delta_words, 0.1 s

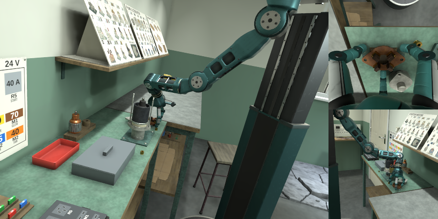R 20 445 1141, 0 100 0, -64 0 -77, 89, tips 0 -52 152, 45 26 152, -47 27 152. Base. Camera 462, 6 31 95, 98 -18 0

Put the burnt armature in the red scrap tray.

R up 1 open 2t500499500i502501500m499500500 B500500500
